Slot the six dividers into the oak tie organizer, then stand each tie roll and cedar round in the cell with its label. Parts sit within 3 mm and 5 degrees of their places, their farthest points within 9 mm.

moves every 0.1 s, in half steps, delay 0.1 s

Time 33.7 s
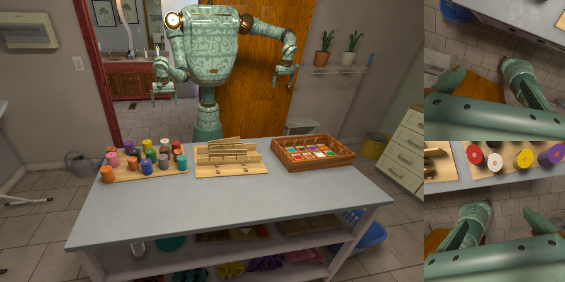C532 R436610516501600501404501474110e455582580 L616596574500600501403500474110e632526642

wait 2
R496498499500498502500
R488496498500496508500
R480494498499494514500
R475492495500492518500
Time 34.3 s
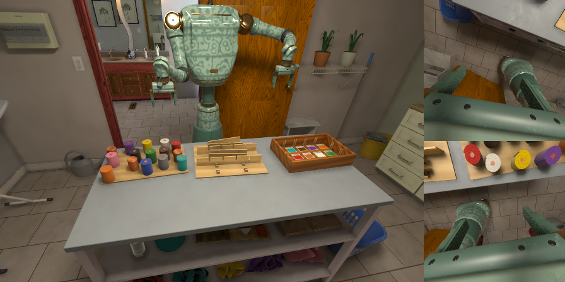C532 R434610515495600500404496471110e454582580 L616596573500600501403500474110e632526642

R469488494499488522500e499498496
R461482490501486527500e501498494
R455476489499484533500e497498493
R450468486500482539500e493500494
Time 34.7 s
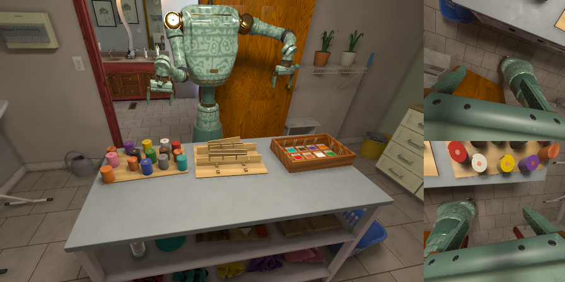C532 R426606513476597499410477462110e453582579 L616596573500600501403500474110e632526642

R444458482501480545500e489500494
R441446478502476549500e489498492
R442434474503474554500e489498492
R443420468502474560500e488498491
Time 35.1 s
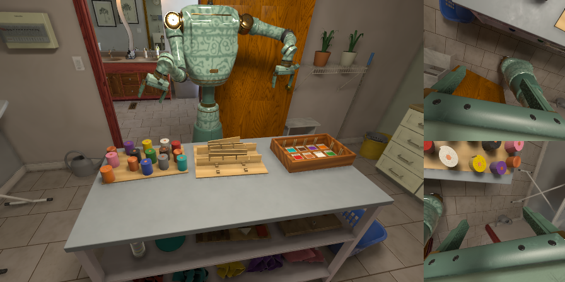C532 R414595509444583493431450447110e451581577 L616596573500600501403500474110e632526642

R448404465503474566500e486498491
R457388462504472570500e486498491
R470374459505472575500e484498490
R488360459506472579500e482498490
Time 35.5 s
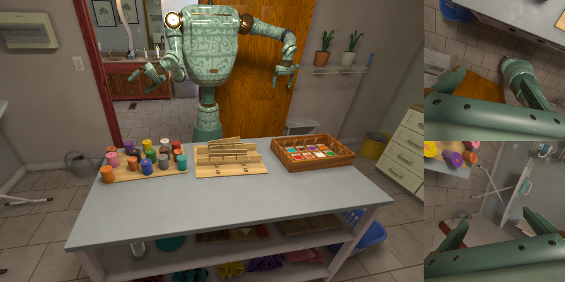C532 R404572500414546481476428435110e448581575 L616596573500600501403500474110e632526642

R509348457507472585500e482498490
R531346457510474590500e481498492
R556356458516474591500e478500496
R576382457528474594500e475502503
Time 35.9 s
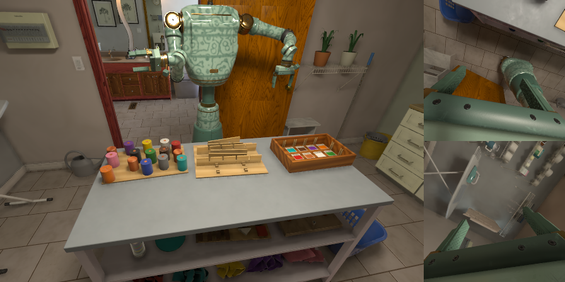C532 R410540491408490463535438430110e445580573 L616596573500600501403500474110e632526642

R590426451540476594500e475508513
R598476441556478595500e473512521
R599528435568482594500e471514531
R602574433574482597500e468514538
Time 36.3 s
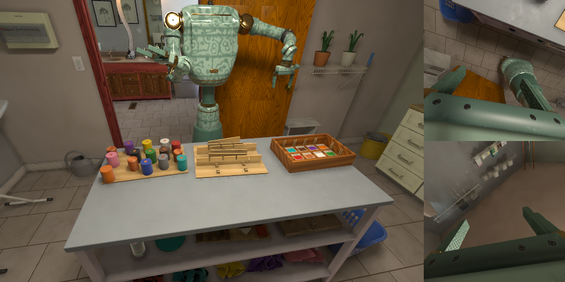C532 R430533479436455437568505427110e440582577 L616596573500600501403500474110e632526642

R604612442573480599500e468516544
R609644455572476605500e468516548
R611666476568470608500e466512548
R614684501559464618500e457508548
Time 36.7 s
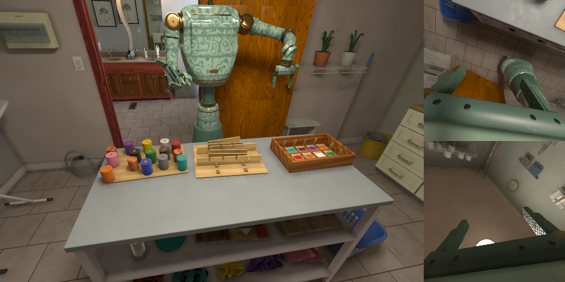C532 R454561469483465408543581461110e434585586 L616596573500600501403500474110e632526642

R612680531541460647500e437502540
R591626552505462675500e405488515
R560546555461468678500e380468485
R537482548429472657500e377448460
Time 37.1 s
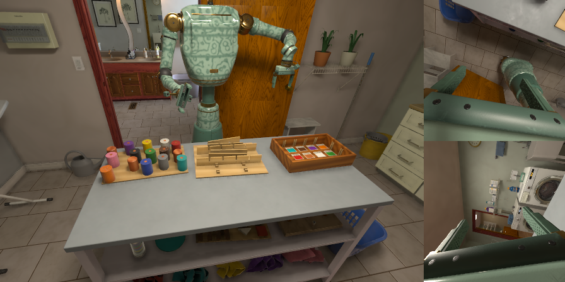C532 R473585477536484408444575465110e417583589 L616596574500600501403500474110e632526642

R531456549413472633500e385434445
R527458559407468615500
R516472571407460605500
R499498584410456598500
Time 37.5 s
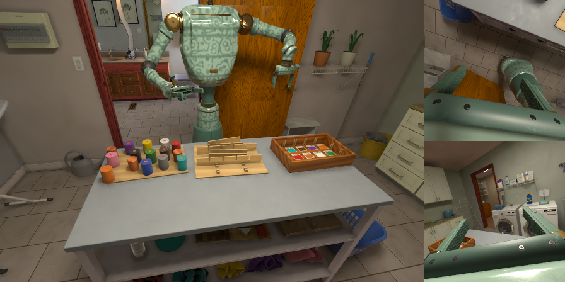C532 R479578489572480434431474432110e394568578 L616596573500600501403500474110e632526642

R474524595413450594500
R448548602420444590500
R417566605427440587500
R383576611435438585500
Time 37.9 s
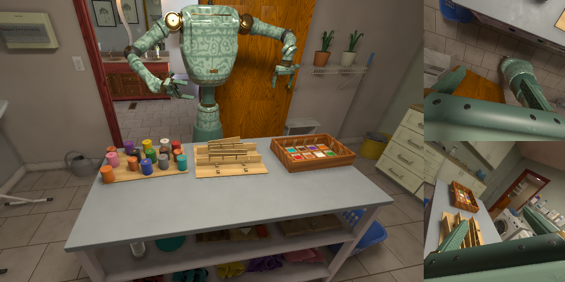C532 R470587509595511471496411455110e377545574 L616596573500600501403500474110e632526642

R350578614446434583500 L500498502
R330564610454432576500
R342536594452426564500
R393496562444416542500 L500500500
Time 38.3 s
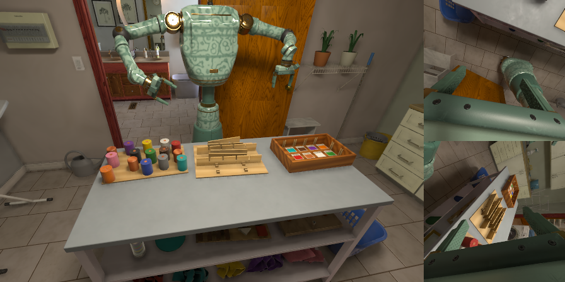C532 R437600531582557501557418506110e367521579 L616596574500600501403500474110e632526642

R458466524439410516500e496470497
R498450498438410502500e504492482
R507448485441414498500e506498479
R502450482445416499500e506498479
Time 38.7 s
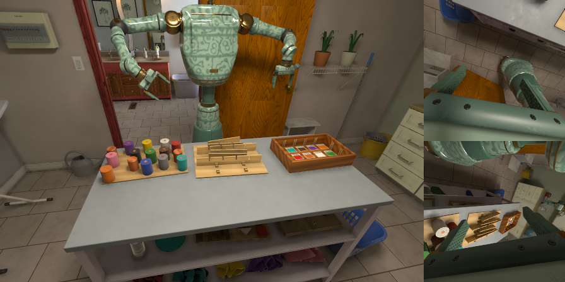C532 R433592532570568521537441571110e367517577 L616596573500600501403500474110e632526642

R494452480449420502500e508496479
R488452477452426504500e506492481
R483454474454432505500e508492481
R479454471458434508500e506490483
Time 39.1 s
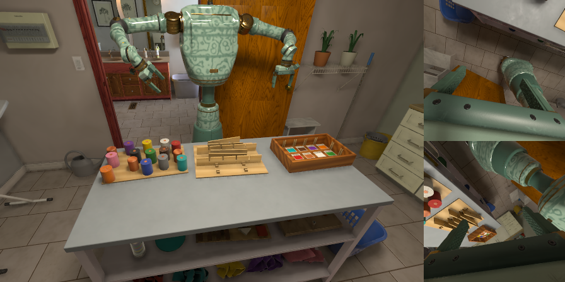C532 R430581527553580528490473596110e368515573 L616596574500600501403500474110e632526642

R478454469463438509500e506486483
R476452468465442511500e508486483
R474452470469448512500e505486487
R474452470471452512500e504486489
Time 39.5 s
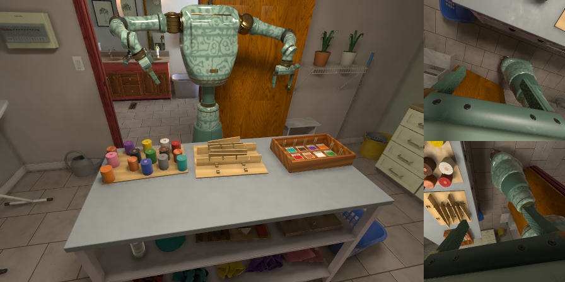C532 R425571521535591524451496587110e370512570 L616596573500600501403500474110e632526642

R475450470475456513500e504486489
R477450473477460514500e504484489
R477452475479464514500e502484492
R476454477483470515500e504482493 Le500498498
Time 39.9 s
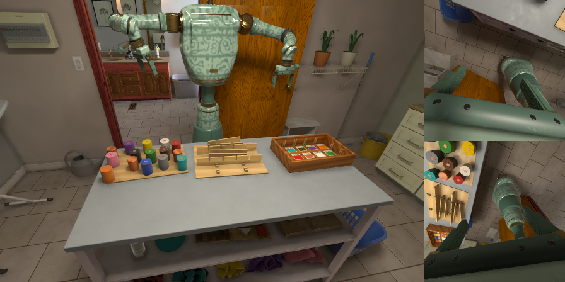C532 R420561515519597515427504568110e371509568 L616596573500600501403500474110e632526642

R478456479485472513500
R481458482485476511500
R483460484487478512500
R486464489490482510500
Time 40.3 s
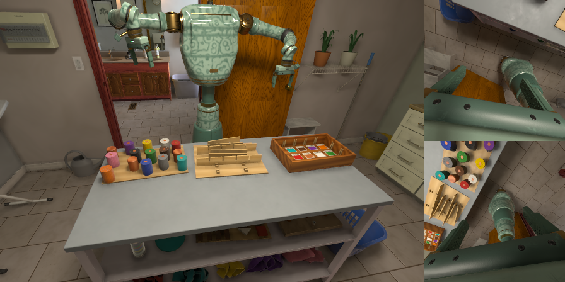C532 R415552511508599507415503553110e371506567 L616596573500600501403500474110e632525642

R488470491492486509500
R489474492492488509500
R491476492493490507500
R493482496495492505500
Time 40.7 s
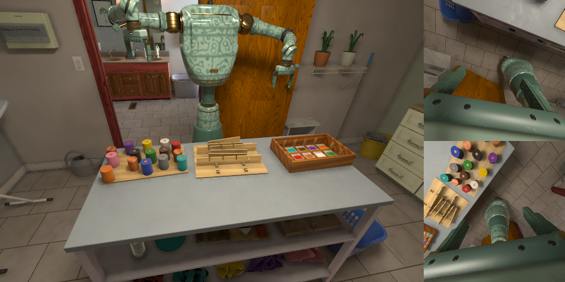C532 R413546509502600501411501545110e372505567 L616596573500600501403500474110e632525642

R495488497497494504500
R496492499500496502500
hold
hold
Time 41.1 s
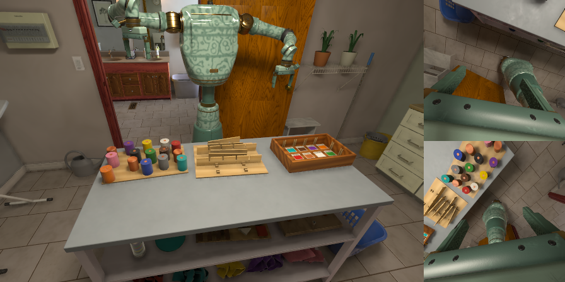C532 R412544508500600500409500542110e372504567 L616596573500600501403500474110e632525642

L481488492500508500500
L459476481500518500500
L441466471500528500500
L430460465500534500500
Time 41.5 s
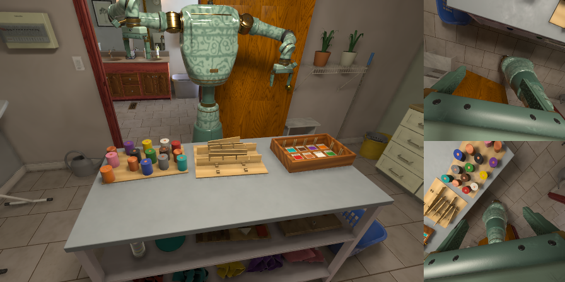C532 R412544508500600500409500542110e372504567 L609591570500600501401500486110e632528638

L428458465500538500500
L426458464500540500500
L429460467500540500500
L433462468500538500500
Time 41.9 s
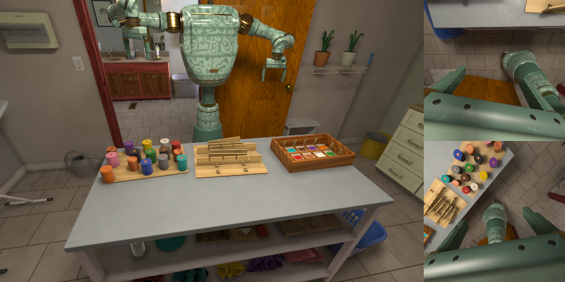C532 R412544508500600500409500542110e372504567 L593583562500600500401500514110e629532624

L433464468500538500500
L435464470500538500500
L437464471500540500500e475506434
Re502492502 L437464471500540500500
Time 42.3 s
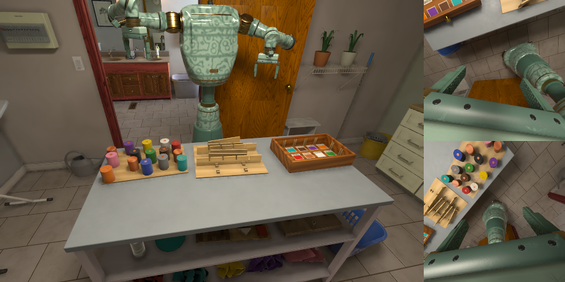C532 R412544508500600500409500542110e372504567 L579575555501600500409500542110e625533610

L437464471500538500500
R500498500 L437464471500538500500
L437466471500538500500
L437464471500540500500
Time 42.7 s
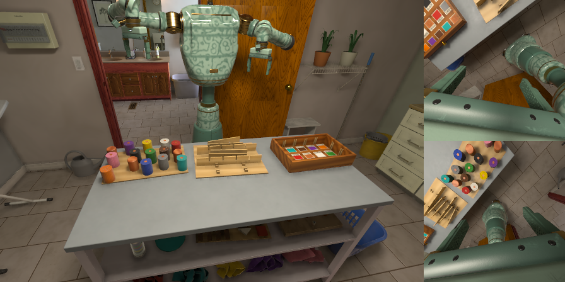C532 R412544508500600500409500542110e372503567 L566568549501600500425501566110e618531595

L437464469500538502500
L435464468500538502500
L433462470500540500500
L433460470500540500500
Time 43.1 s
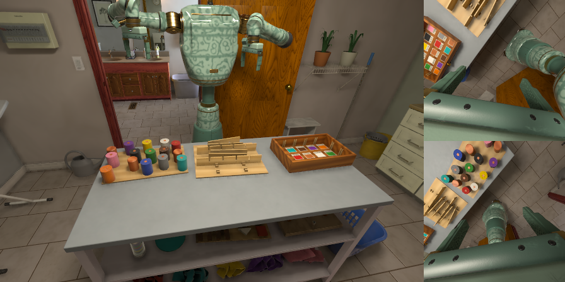C532 R412544508500600500409500542110e372503567 L552560542501600500448500585110e608525582

L429460467500538500500e449456449
L428460465498538500500
L429460467498536502500
L435464470500532502500e444462464
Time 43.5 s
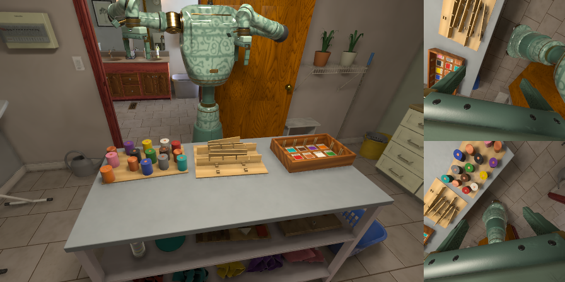C532 R412544508500600500409500542110e372503567 L537551535501600500474500597110e595517571

L448470475500524500500
L461476482498516500500
L479486492498508502500
hold
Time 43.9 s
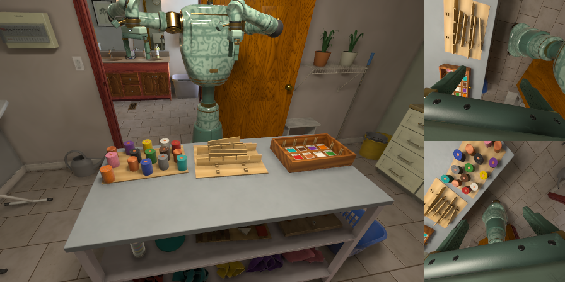C532 R412544508500600500409500542110e372503567 L528547530501600500487500599110e587512567

hold
L502500500500500500500
hold
hold
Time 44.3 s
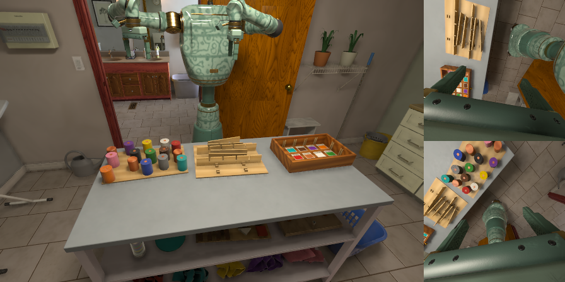C532 R412544508500600500409500542110e372503567 L528546530500600500487500599110e587512567

L500500502
R500504502 L500504502
R502510500e500516500 L500512502e506494501
R500520500e500530498 L500520500e507492504
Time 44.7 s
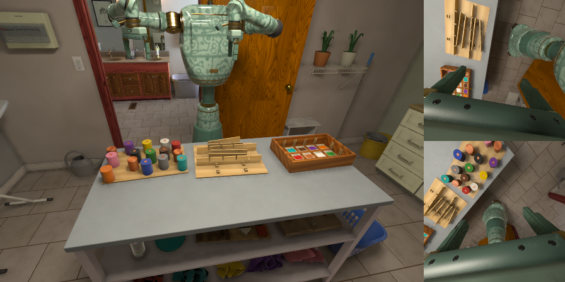C532 R412545508500600500409500542110e372504567 L528548530500600500487500599110e587512567

R500528500e500538498 L502528500e508500502
R500534500e500540498 L500532500e506510501
R500544502e500550498 L500544500e506522499
R500550502e498556498 L500548500e504528499
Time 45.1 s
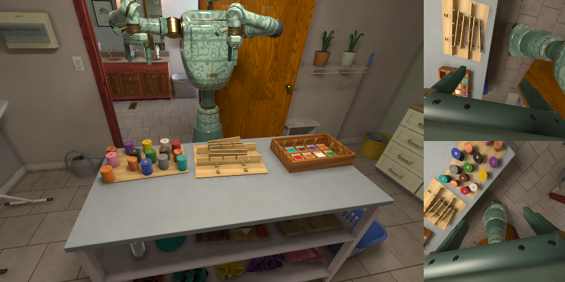C532 R412553508500600500409500542110e372513567 L528556530500600500487500599110e589514567

R500556500e498556498 L500556500e506534499
R502556500e498552498 L500556500e504536499
R502546500e498546498 L502546500e504534499
R500540502e500542498 L502540502e504530499
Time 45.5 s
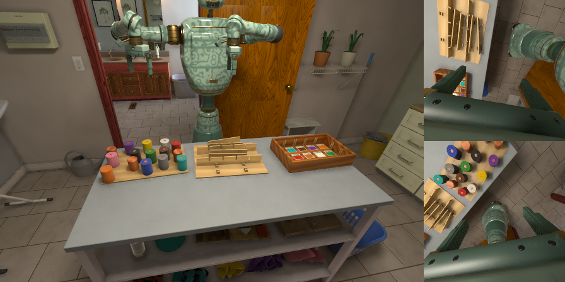C532 R412564508500600500409500542110e371525566 L528567530500600500487500599110e590521566

R500536502e500538498 L500536502e503528496
R500536500e500538498 L500536500e503528496
R500540500e500542498 L500540500502500500500e503532496
R500540500e500546498 L502540500e503534496
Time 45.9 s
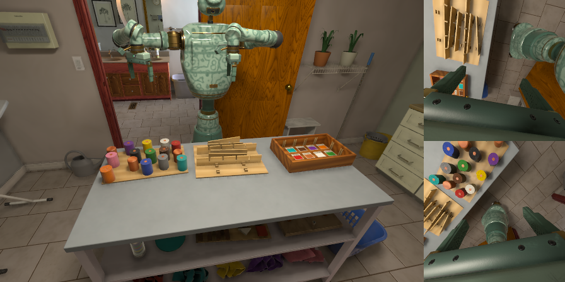C532 R412573508500600500409500542110e371533566 L528576530500600500487500599110e590528566

R502542502e498546498 L500540500e505534495
R502544502e498550498 L500546502e505538495
R500544500e499550496 L500546502e505536495
R500548500e499550496 L502548500e505538495
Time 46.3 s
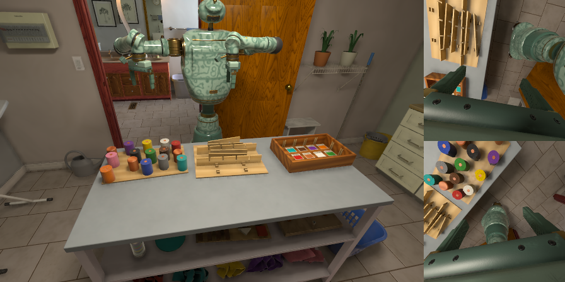C532 R412583508500600500409500542110e371544566 L528585530500600500487500599110e591535565

R500542500e499546496 L500540500e503536495
R500540502e498546498 L500540500e504536493
R500542502e498546498 L500544502e504536493
R500544500e499548496 L500544502e506536493
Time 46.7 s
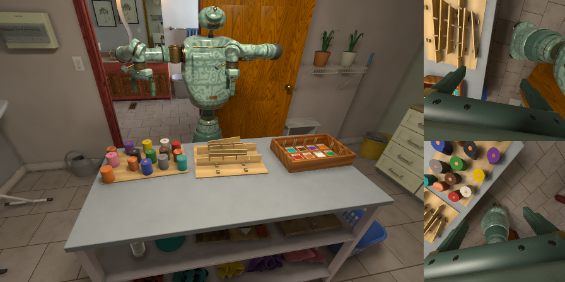C532 R412592508500600500409500542110e371554565 L528595530500600500487500599110e592543563

R502546500e499548496 L500546500e506538493
R502546502e499548496 L500546500e506538491
R500544502e499548496 L500544502e506536491
R500542500e499548496 L500542502e506536491
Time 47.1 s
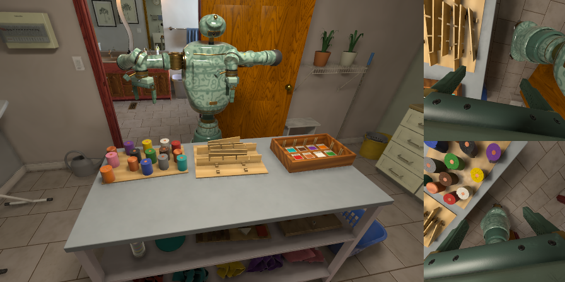C532 R412602508500600500409500542110e371564565 L528604530500600500487500599110e593551561

R500544502e499548496 L502544502e506538491
R500544500e498548498 L502544500e506536491
R500544500e498548498 L500546500e504534491
R500542502e498546498 L500542502e504532491
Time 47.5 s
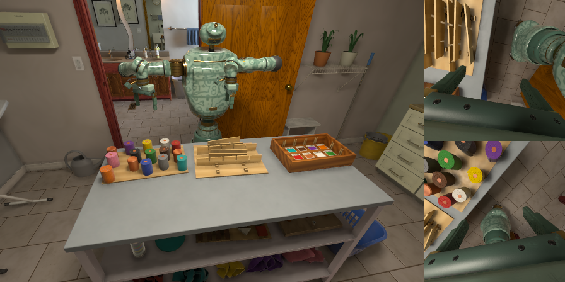C532 R412611508500600500409500542110e370574564 L528614530500600500487500599110e594559559

R499536504e498544498 L500534502e504528491
R500526502e501538496 L500526502e504522493
R500516502e500524498 L500516502e503510496
R500508502e500510500 L500508502
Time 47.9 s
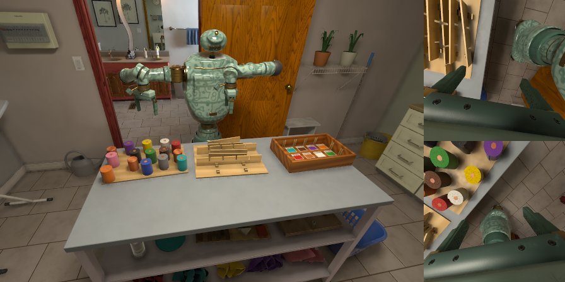C532 R412617508500600500409500542110e370582564 L528620530500600500487500599110e595563558

hold
hold
hold
hold
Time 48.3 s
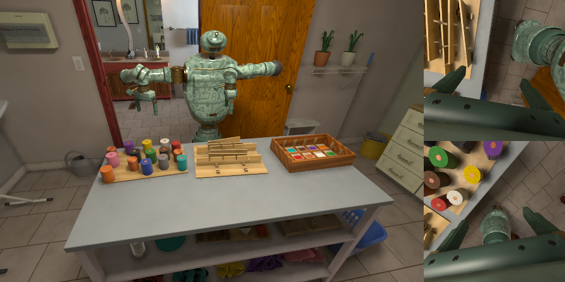C532 R412618508500600500409500542110e370582564 L528620530500600500487500599110e595563558

L500500502498500500500
hold
B503500500
B507500500
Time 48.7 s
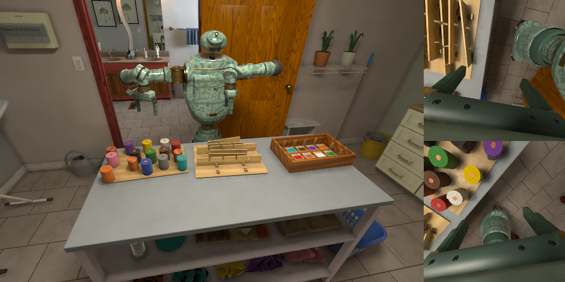C532 R412618508500600500409500542110e370583564 L528620530500600499487501599110e595563557

B511501499
B514501499
L502500500 B518501499
B521501500
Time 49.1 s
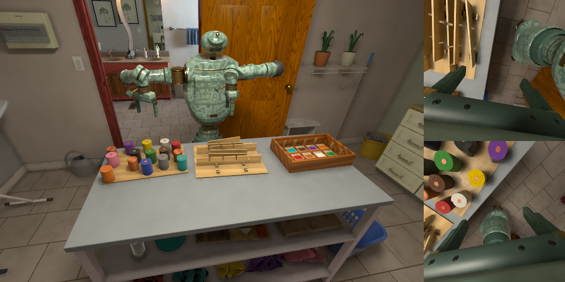C532 R414618503500600500409500542110e372583559 L530620525500600499487501599110e597563552

B523501499
R502500500 B524501499
B525501499
B527501499
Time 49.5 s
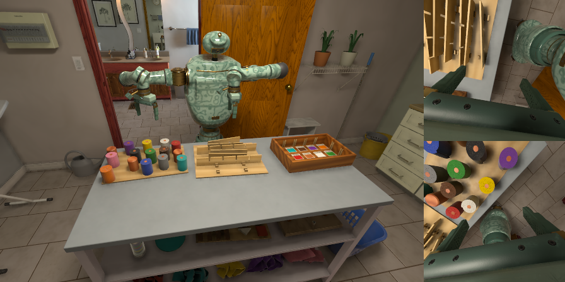C532 R417618493500600500409500542110e375583549 L533620515500600500488500599110e600563542

B528501499
B527502499
B527502499
B525501499
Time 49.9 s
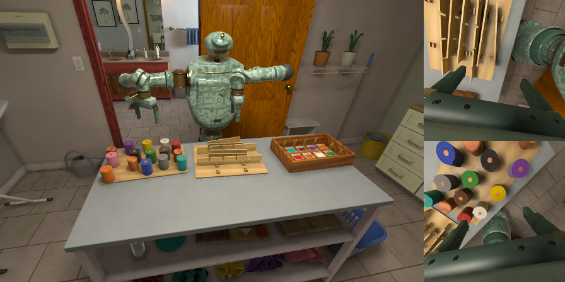C532 R420618482500600500410500543110e378583538 L536621503500600500488500599110e603563530

B523501499
B521501499
B518501499
B515500499
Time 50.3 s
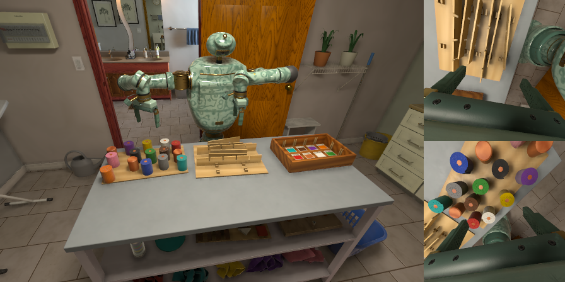C532 R422618474500600500410500543110e381583530 L538621494500600500488500599110e606563521

B511500499
B508500500
hold
hold
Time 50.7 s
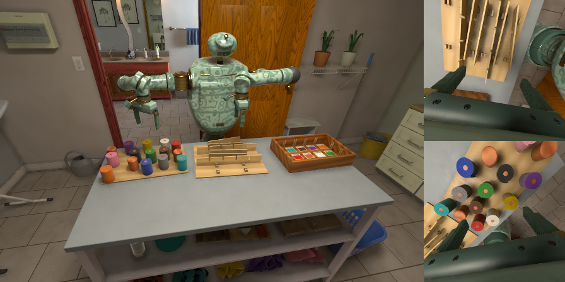C532 R423618470500600500410500543110e382583527 L539621491500600500488500599110e606563518

hold
hold
hold
hold
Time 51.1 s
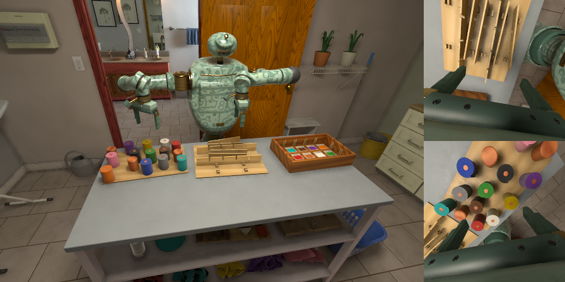C532 R423618470500600500410500543110e382583527 L539621491500600500488500599110e606563518

E509500
E528500
E546500
E549500
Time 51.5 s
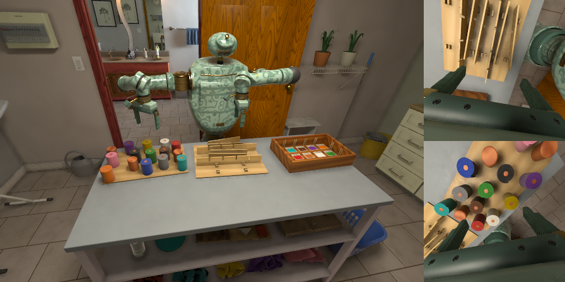C532 R423618470500600500410500543110e382583527 L539621491500600500488500599110e606563518

E534500
hold
hold
hold
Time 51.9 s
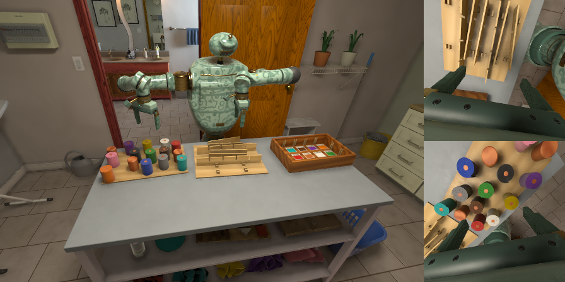C532 R423618470500600500410500543110e382583527 L539621491500600500488500599110e606563518

hold
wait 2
L499510487500500500460
L497524471500500500460
L493538456500500500460
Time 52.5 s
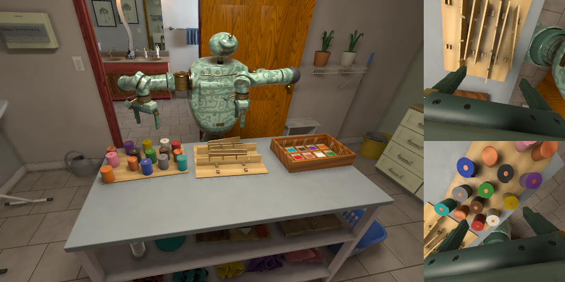C532 R423618471500600500410500543110e382583527 L539622489500600500488500599077e605566517

L490546446500500500460
L493552440500500500460
L493552439
L493546445
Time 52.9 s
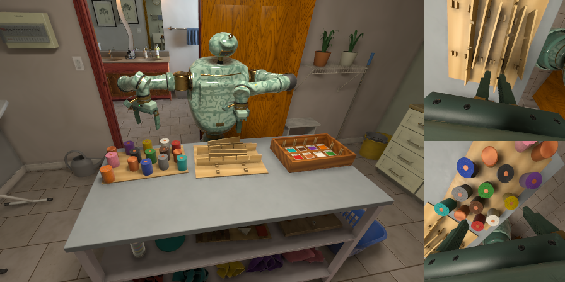C532 R423618470500600500410500543110e382583527 L537632477501600501488499599015e599575512

L492538451
L494532463
L495524472
L498512484
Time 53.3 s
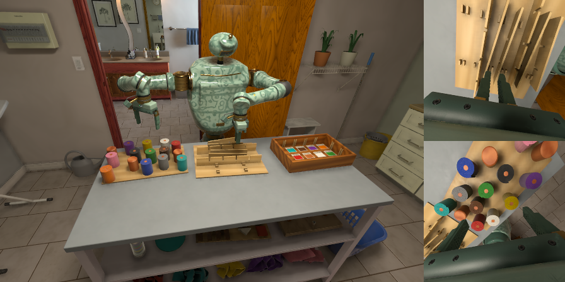C532 R423618470500600500410500543110e382583527 L536640468501600501488499599015e594581510

hold
hold
hold
hold
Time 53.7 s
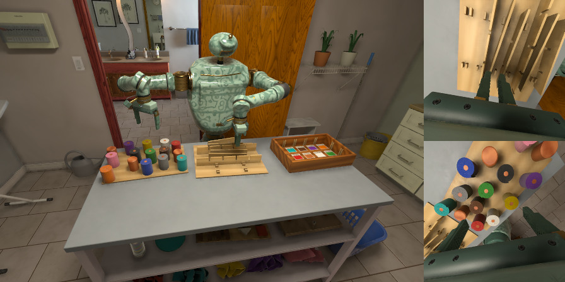C532 R423618470500600500410500543110e382583527 L536641467500600500488500599015e594581510

L486508487
L472518475
L462528467
L463534465
